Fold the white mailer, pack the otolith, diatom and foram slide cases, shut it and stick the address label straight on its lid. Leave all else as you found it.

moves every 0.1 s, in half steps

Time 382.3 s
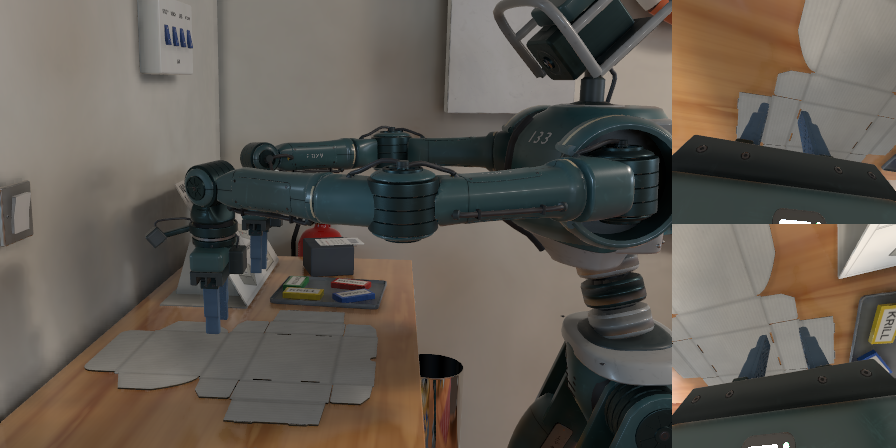C512 R464594602499600491509509599042e531538640 L457594516501600508508491599042e521538473

L500500500
hold
L499500498
L497500499
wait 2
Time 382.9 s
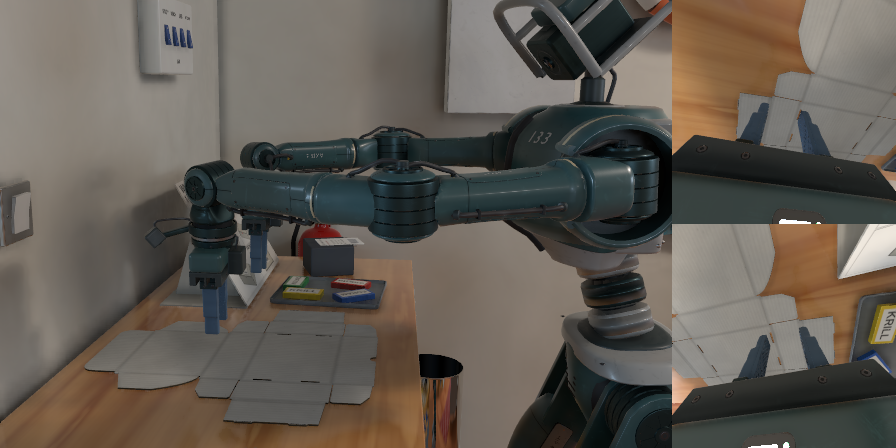C512 R464594602499600491509509599042e531538640 L456594516501600509508491599042e521538473

hold
R497534503 L498534501
R496568506 L495568504
R494592508500500500500 L493592504500502500500
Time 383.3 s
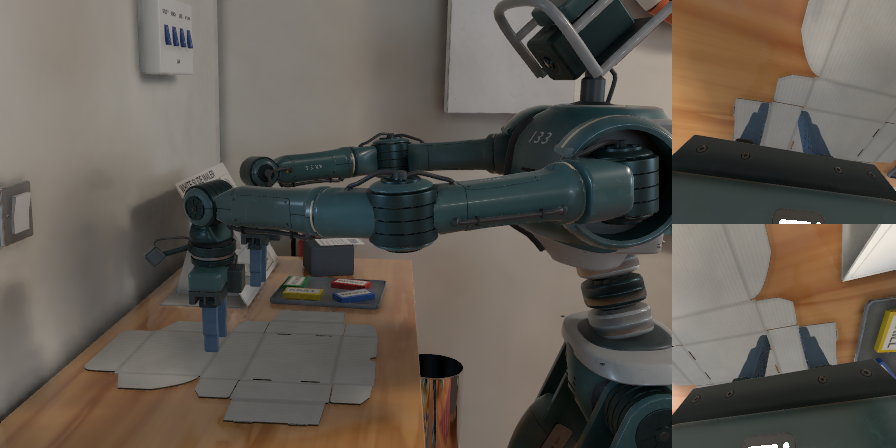C512 R464603602500600492509508599042e531541640 L456603517501600509509491599042e520541474

R494592508 L493594504
R497582509 L494584502
R498566507 L497568503
R499550503 L499550503
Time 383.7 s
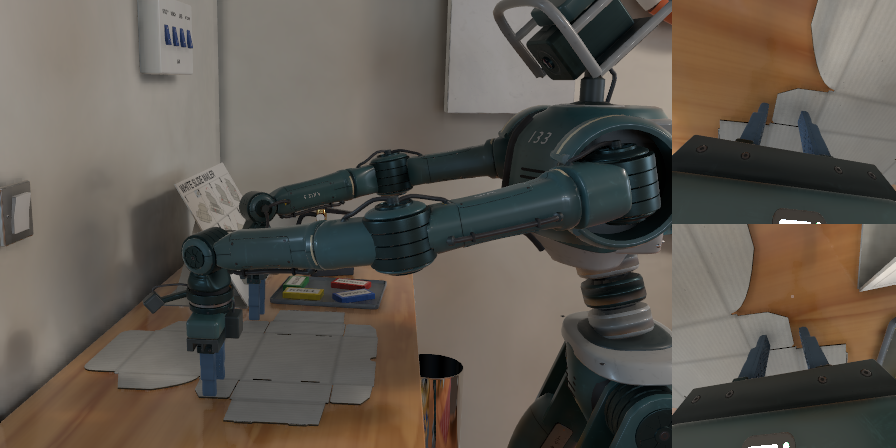C512 R463618604499600491509509599042e531550637 L455619517501600509509491599042e521550479

R499534498 L499534503
R498516494 L500516506
R498514488 L499514511
R498514482 L501514516
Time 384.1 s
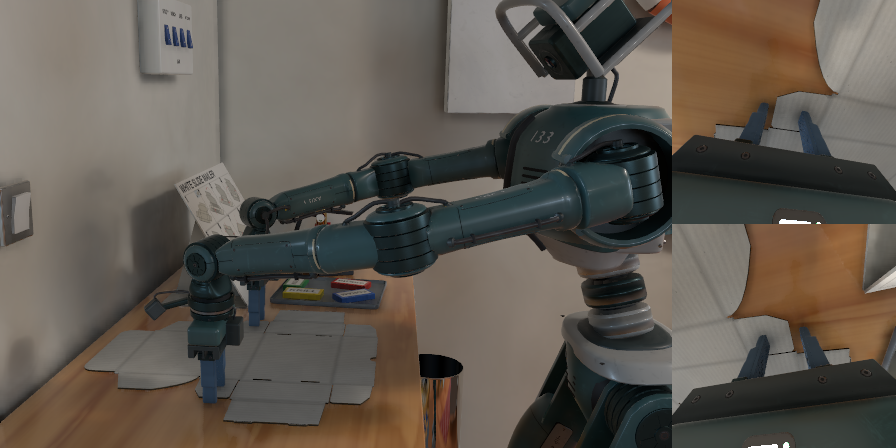C512 R463621604499600493509507599044e531551635 L455622518500600507509493599044e521551482

R498514480 L501512521
R497512478
hold
R498512482 L501512516
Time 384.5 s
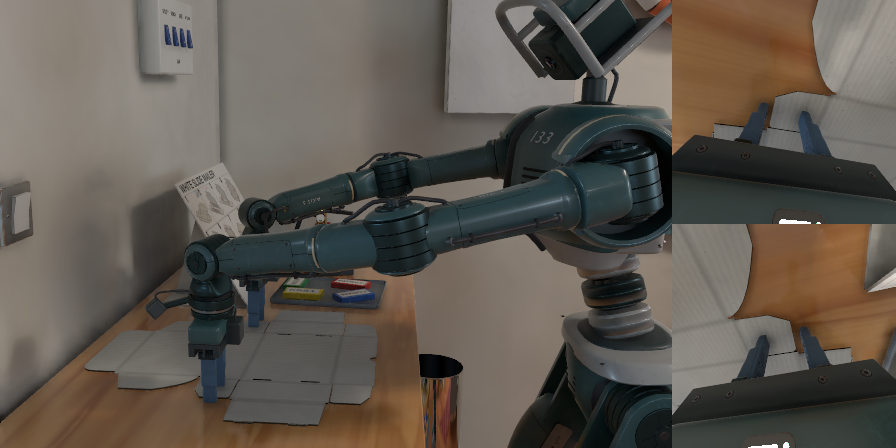C512 R463621603499600495509505599044e530551634 L455622518500600506509494599044e520551483

hold
hold
R498506482 L501506516
R498500482 L502500518
R499494485 L501494515
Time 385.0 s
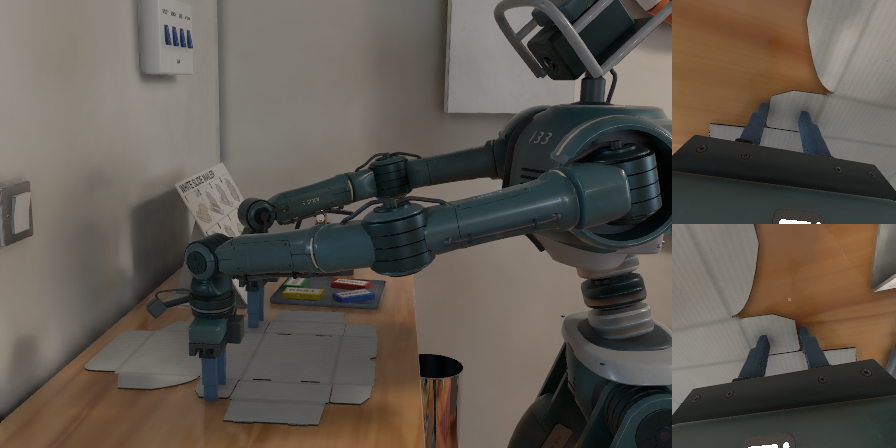C512 R463621601500600493509507599042e530551634 L455622520501600507509493599043e520551483

R499488492 L501488508
R498480494 L500478506
R500474494 L501474508
R499470490 L501470510
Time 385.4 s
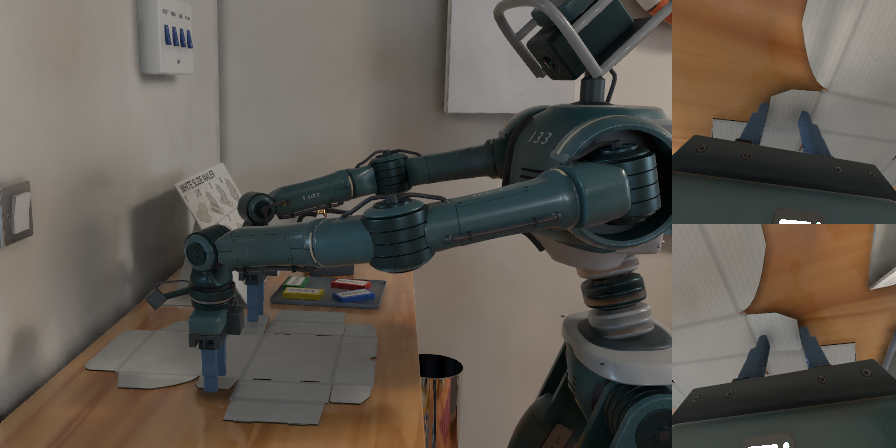C512 R463617601499600492509508599043e530550635 L455618520501600508509492599043e520550482

R500468487 L502468512
R499468484 L503468516
R499474485 L502474514
R501498504 L501498496
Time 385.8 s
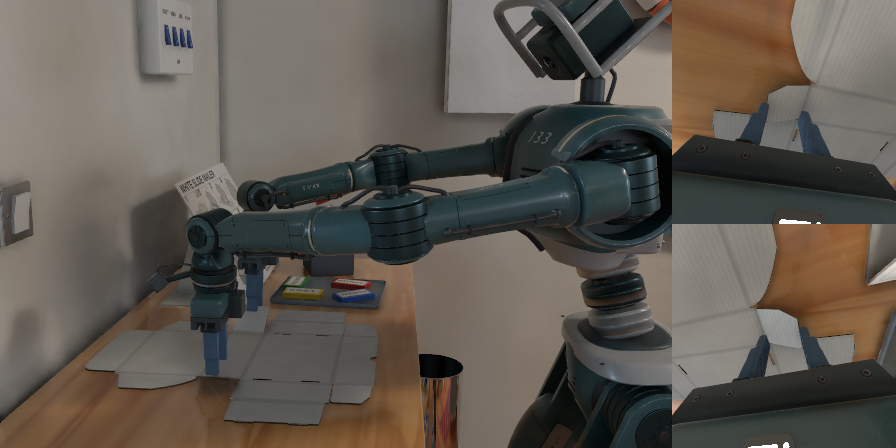C512 R462612599499600492509508599042e530547635 L455612523500600508509492599042e520547481

R501524523 L497524478
R502544527 L496544474
R501546510 L499548490
R499530496 L501530504
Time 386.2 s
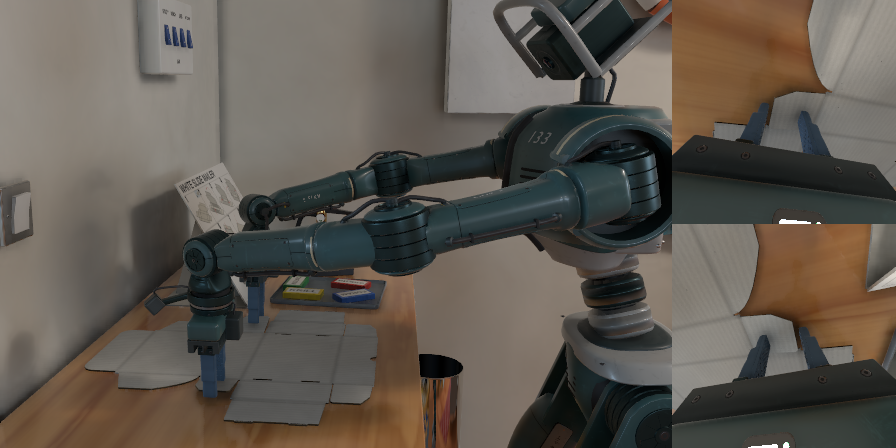C512 R463620602499600491509509599042e531550636 L455621519501600509509491599042e520550481

R498510488 L502510512
R498492488 L501492510
R500484494 L500484506
R499476492 L501474508
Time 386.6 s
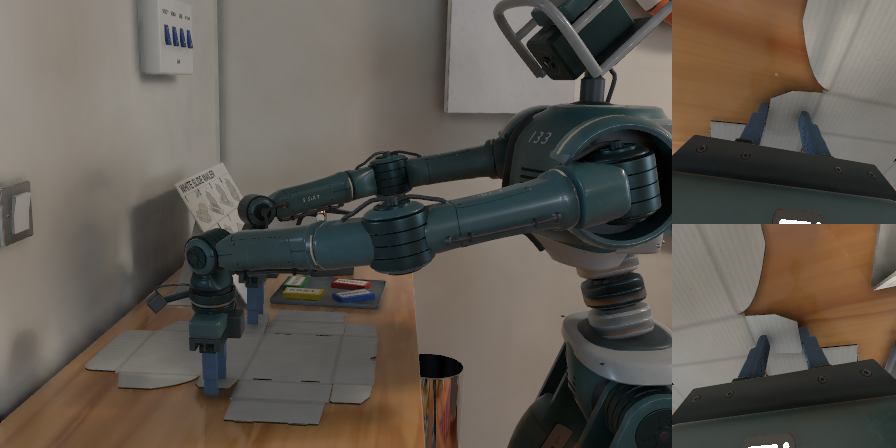C512 R462619601499600492509508599043e530550635 L455619521501600508509492599043e520550482

R500470487 L502470512
R499468484 L501470516
R498468482 L502470520
R499470477 L504470524
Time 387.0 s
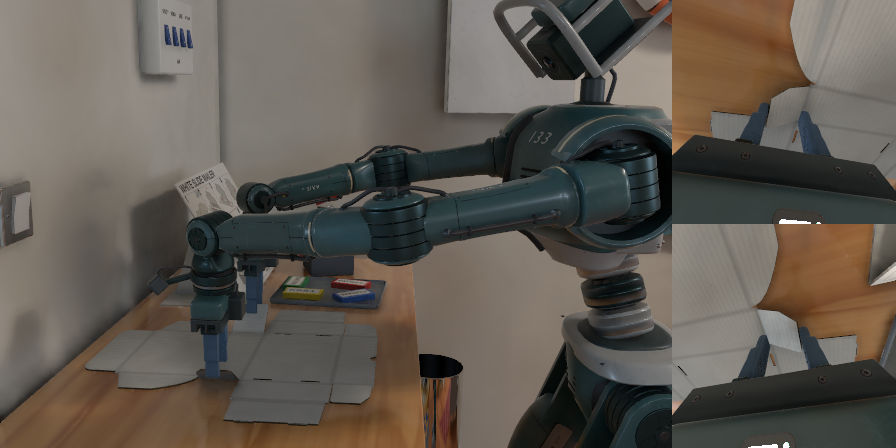C512 R462612598499600492509508599043e530547634 L455613523500600508509492599043e520547482

R498472473 L504472526
R498474469496500501500 L504472530504500499500
R498476467494500500500 L502474533506500498500
R498478467489500499500 L503478535512500498500
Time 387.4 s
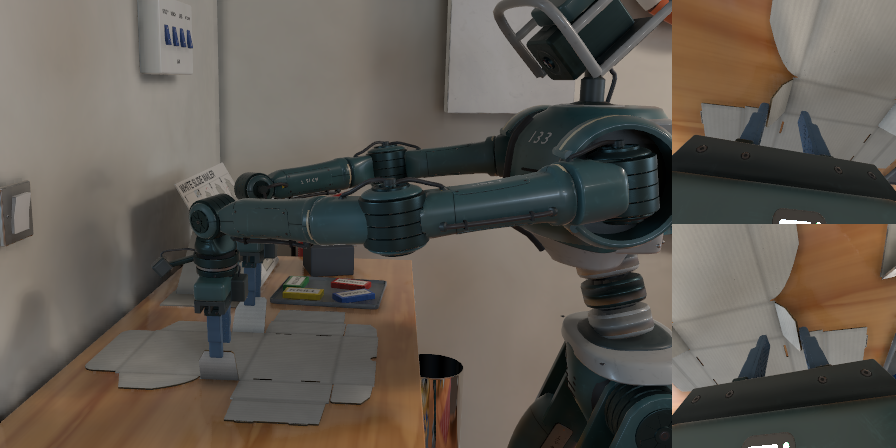C512 R462607592499599489509511599042e529545632 L456607530501599511509489599043e519545484

R497482465484500501500 L503482535516500499500
R497488465482500502500 L505488534518500498500
R497494465482500502500 L505494534518500498500
R495498466482500502500 L502500533518500498500
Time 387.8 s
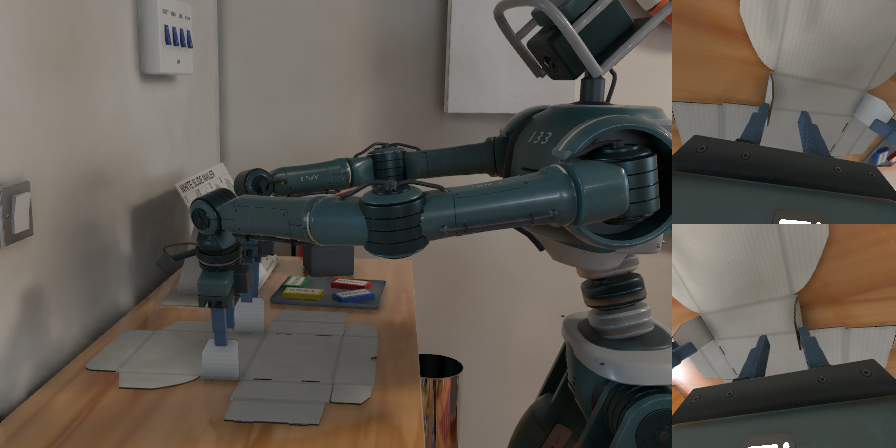C512 R461605584498597476509524597042e528546632 L457605537502597524509476597043e519545484

R498502467480500502500 L502502533518500498500
R496508470480500502500 L502508531518500498500
R497514472482500502500 L504514530520500498500
R498522473482500502500 L502522527520500498500
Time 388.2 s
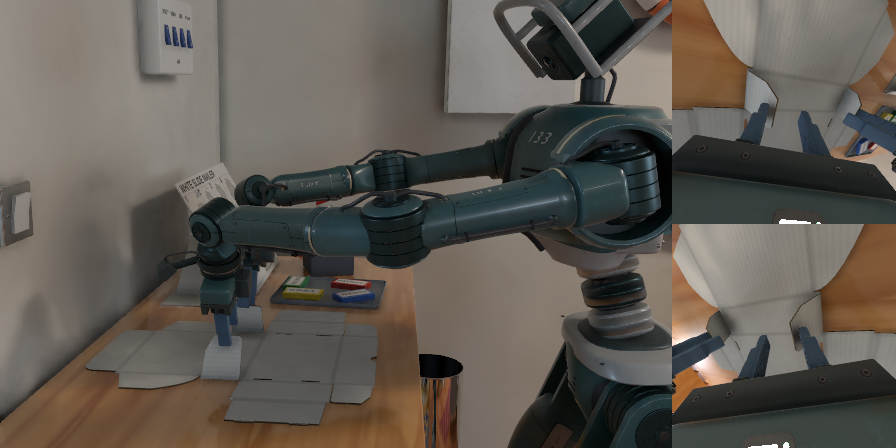C512 R460607578496593463509537592042e529549631 L457607544504593538508462592042e520549485

R499526477482500502500 L501526523518500498500
R498530480 L502530518
R498530482496500501500 L502530520504500501500
R498530482 L501530516
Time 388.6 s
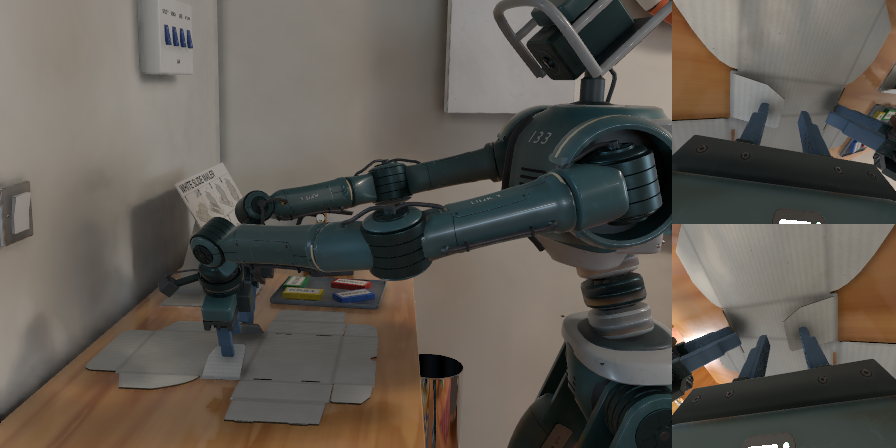C512 R460613573496590456508544590042e530554630 L458613548504590544508456589042e520553487

R498530488 L499528511
R499526492 L501526508
R501514502504500499500 L500516500496500501500
R505482528518500498500 L501482472480500502500
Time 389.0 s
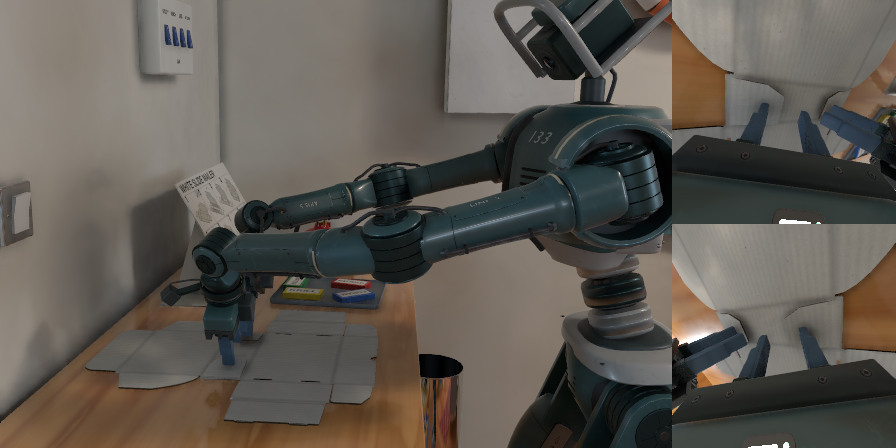C512 R460617573496591459508541591042e529556627 L458617549504591542509458590042e521555490

R517458558537500496500 L506458441463500504500
R544456576547500495500 L529458415453500505500
R575478581549500495500 L560478407453500503500
R598500562530500496500 L586500421469500502500
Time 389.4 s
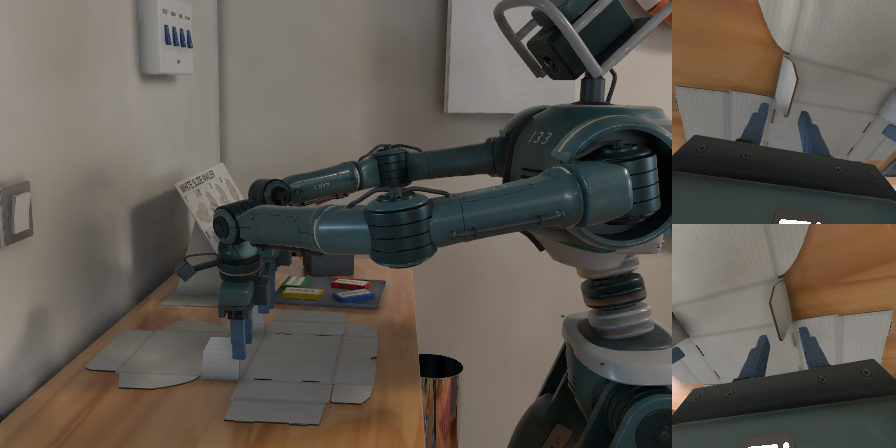C512 R471610588498599489509511599042e530547637 L466610531501599511509489599042e520547477

R614512538512500498500 L603512441
R620516532 L610516445
R617514537e562498587 L609516441
R614516540e564496578 L606516438
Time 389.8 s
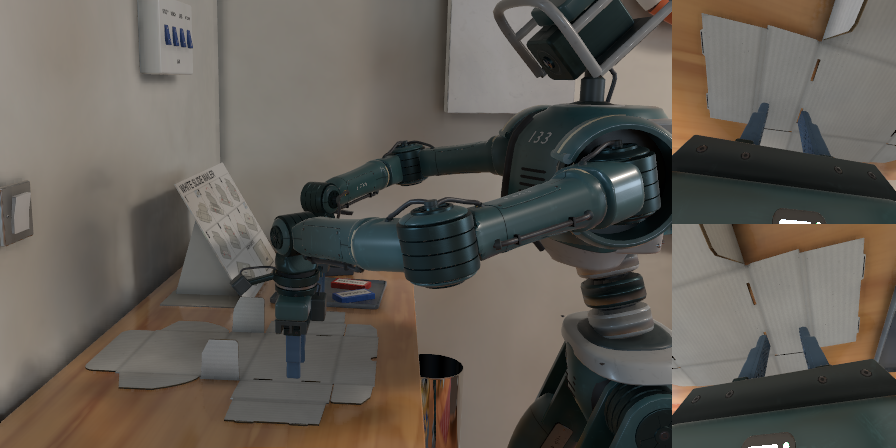C512 R493612595498600492509508599042e542546656 L486613521500600509510491599042e529547455

R609518536 L600516444
R589526521 L585526464
R564534504 L565536485
R534538495 L533538498499500498500
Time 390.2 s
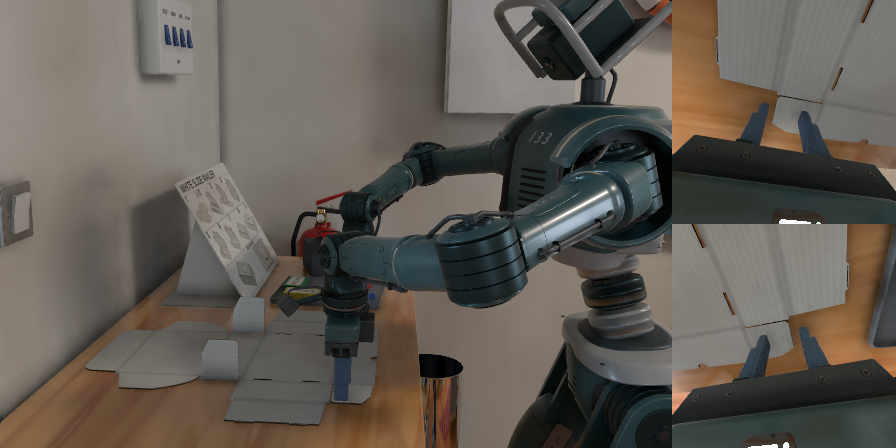C512 R513618600499600492509508599042e552548666 L505619513500600509510491599042e539549442

R511532494 L511532501
R500518494 L500518506
R499506490 L499506511
R499506485 L501506515
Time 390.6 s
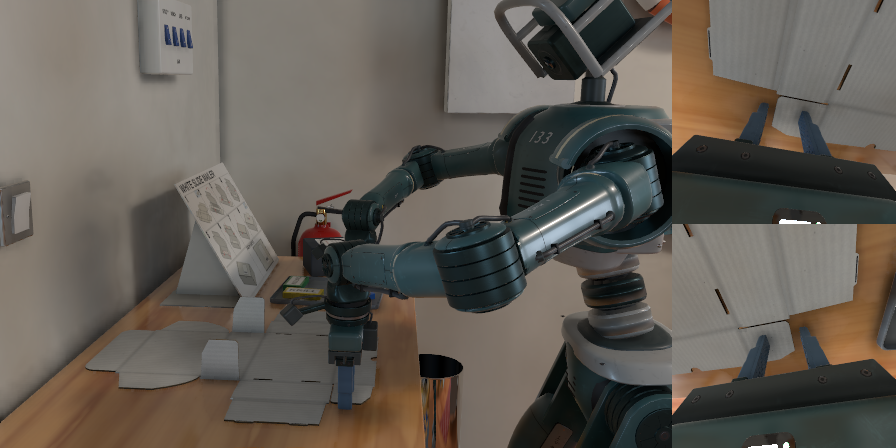C512 R513621599499600493509507599043e552549665 L506621513501600507509493599044e538550443

R498506482 L502506518
L501506516
R498504488
hold
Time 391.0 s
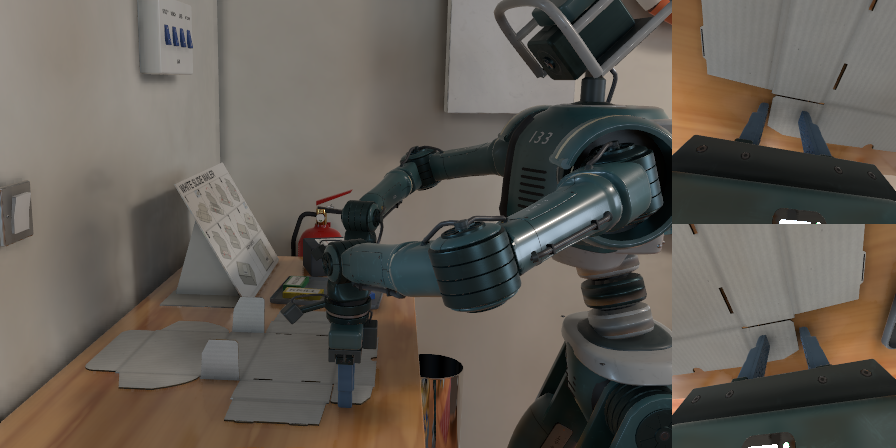C512 R513621597499600493509507599043e550550664 L506621514501600507509493599044e537551445

hold
R500502494 L501502508
R499500492 L501498510
R500494494 L501494508
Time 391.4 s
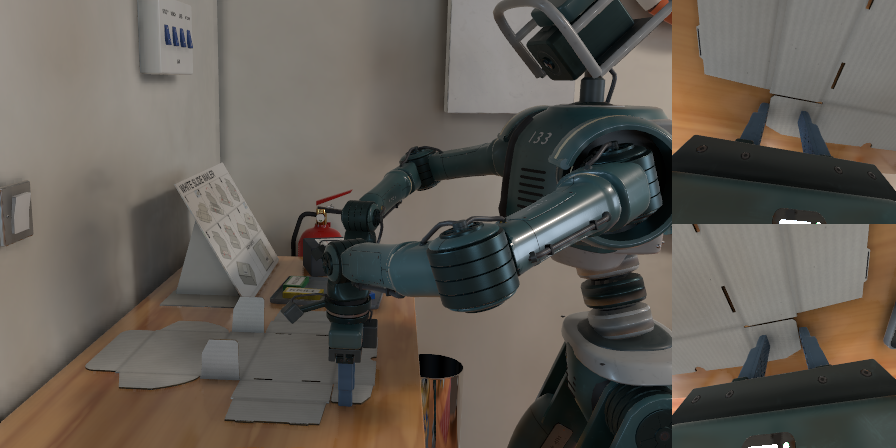C512 R513621597499600493509507599043e550550664 L506621516501600508510492599043e537551445

R500488494 L501488502
R499480496 L501480502
R498476494 L499476504
R498472492 L499472509
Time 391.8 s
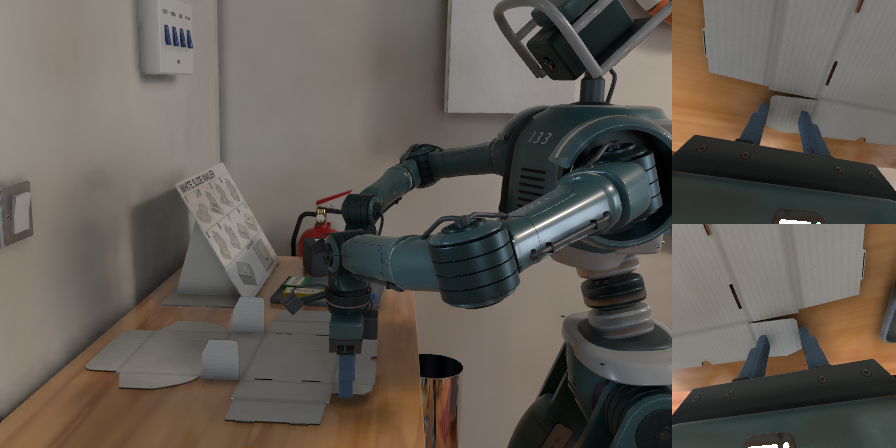C512 R513617596499600492509508599043e550548664 L506617516501600508509492599043e537549444

R499468490 L499470511
R499468485 L502470514
R498474488 L502476512
R501500508 L499498492
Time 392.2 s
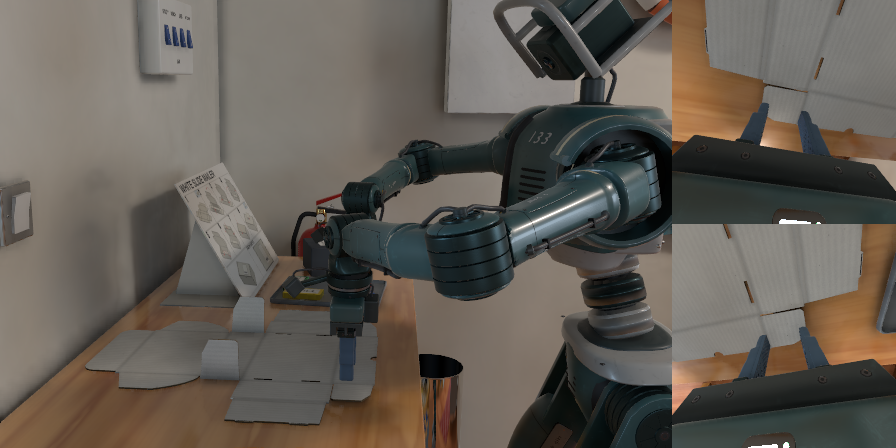C512 R513612594499600492509508599042e549546664 L506612518501600509509491599042e536547445

R502526527 L496524474e513498483
R502544525 L496544476
R499548511 L498548488
R499532496 L501532504
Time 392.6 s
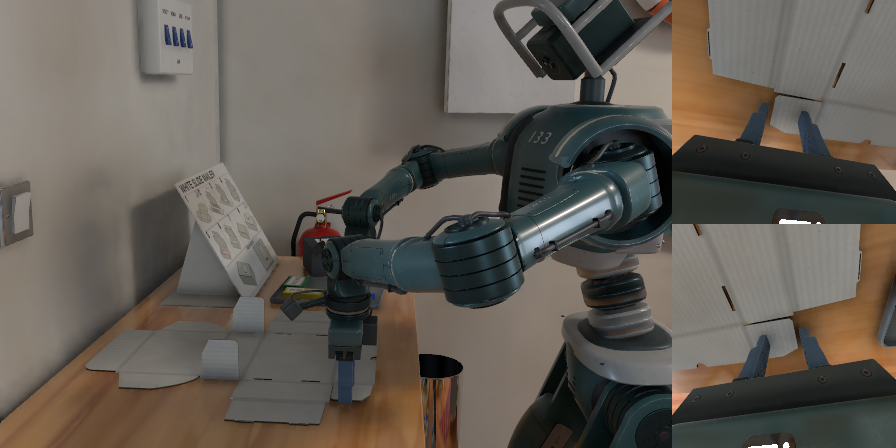C512 R513619598499600492509509599042e551549665 L506619514501600509509491599042e538549443

R498510488 L502510512
R500492487 L502492512
R500484494 L500484506
R499474492 L501476508
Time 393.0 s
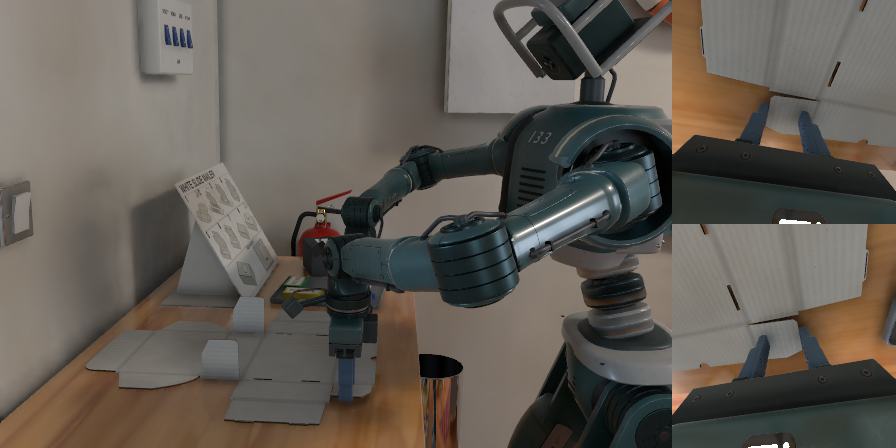C512 R513619596499600492509508599043e550549664 L506619516501600508509492599043e537549444

R498470488 L502470512
R499470484 L501468516
R499470479 L502470520
R498470475 L504470524
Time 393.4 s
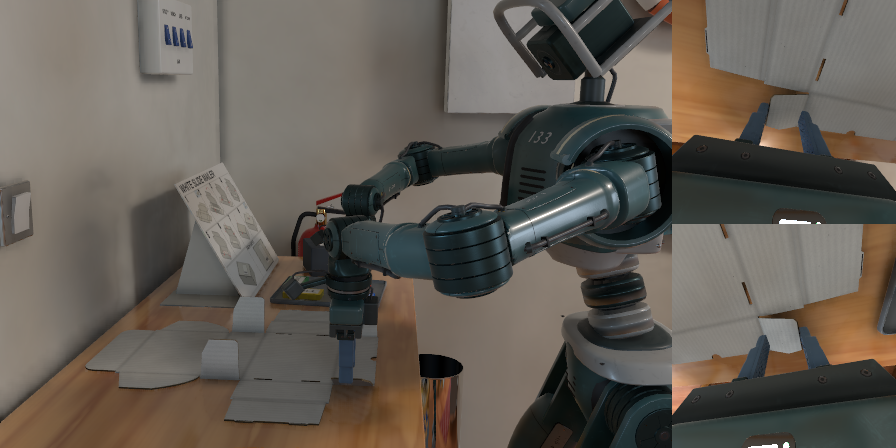C512 R513612594499600493509507599043e549547663 L506612518501600508509492599043e536547445

R497472472 L503472528
R498476469496500499500e486488490 L504476532504500499500
R498476467492500501500e489488491 L502476533506500500500
R497478465488500502500 L503478535512500498500
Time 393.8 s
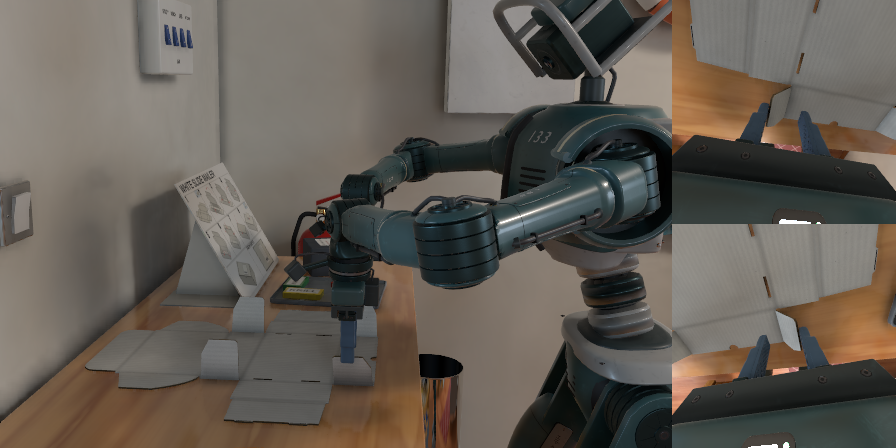C512 R512607587499599489509511599042e546545661 L507607525501599511509489599043e533545449

R496482463484500501500 L504482537516500499500
R496488463482500502500 L505488534518500498500
R498494467482500502500 L505494534520500498500
R498498467482500502500 L502500533520500498500
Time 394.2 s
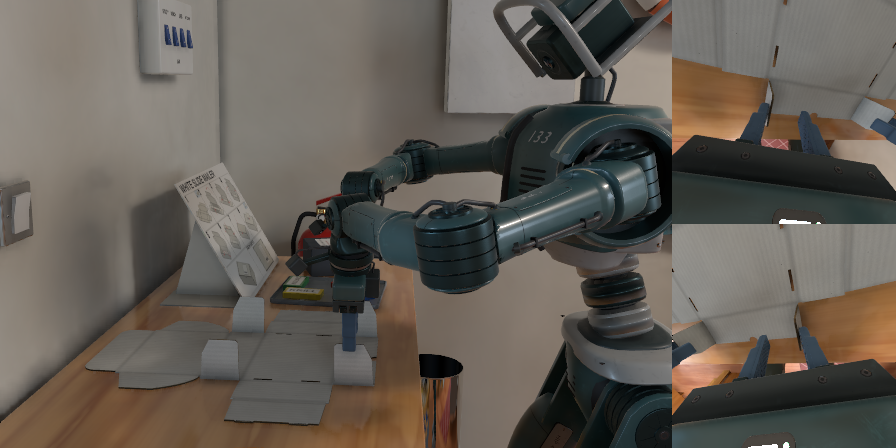C512 R512605580498597476509524597042e545546660 L507605532502597524509476597043e533547449

R498502467480500502500 L502504533518500498500
R498508467480500502500 L502508533518500498500
R496514470480500502500 L504514530520500498500
R496520474482500502500 L502520525520500498500
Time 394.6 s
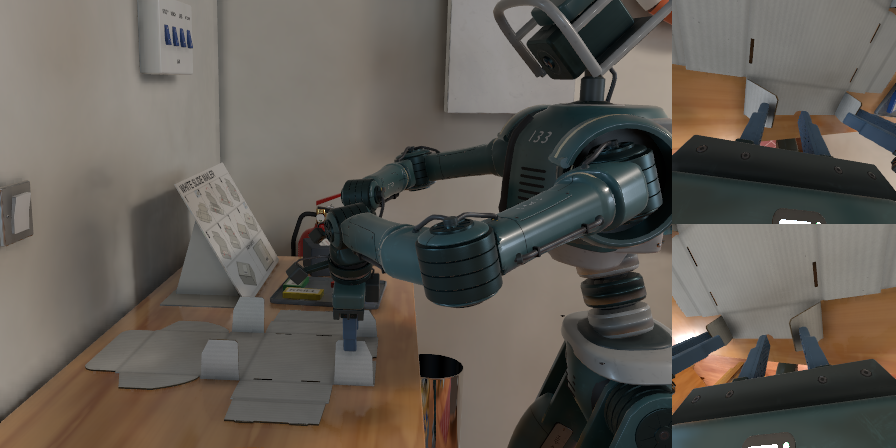C512 R511607573496593462508538592042e546550660 L508607539504593538509462592042e534551449

R497526478484500501500 L502526520516500499500
R498530482490500501500 L502528520511500501500
R498530482 L502530520
R499528484498500501500 L501530516
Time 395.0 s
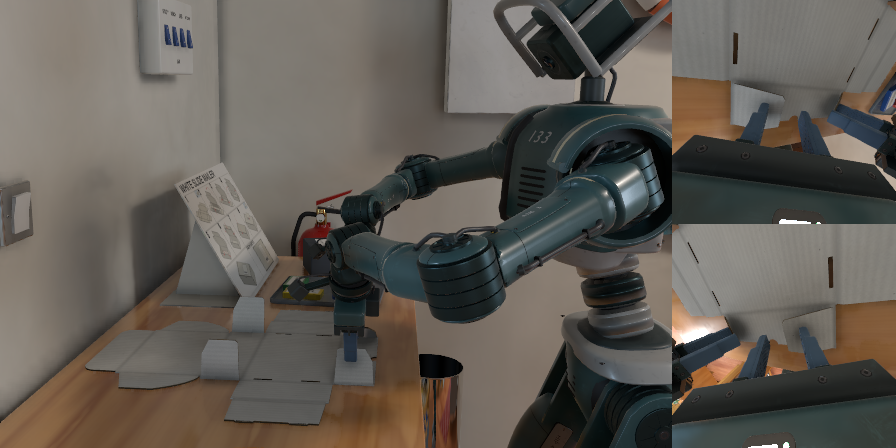C512 R511612569496590457508543590042e547554659 L509612543504590544509456589042e535555449

R498528488 L500528513
R499526492 L500524506
R500516500504500499500 L500516500499500503500
R501486527527498493500 L496492482492498513500
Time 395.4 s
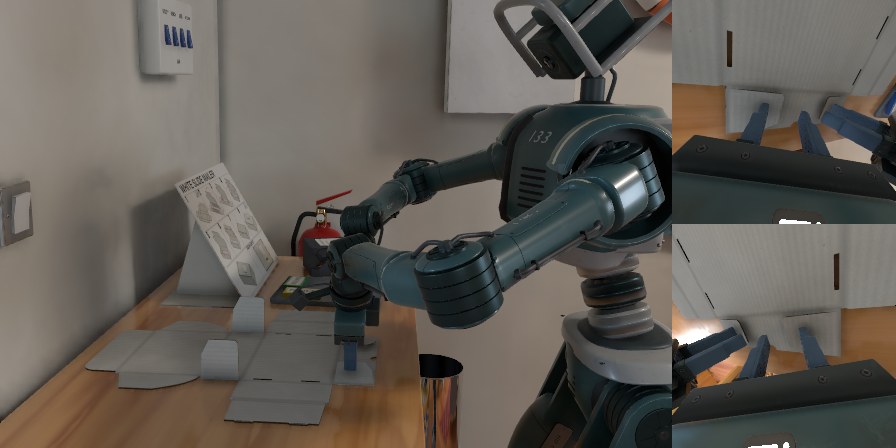C512 R511616568496590457508543590042e546557657 L509616544503590544509456590042e535558451

R500464557553498489500 L491470461482494527500
R483458575559498489500 L491460448474490542500
R460472583553500489500 L496466444468488550500
R424488565534500493500 L507488445467488553500
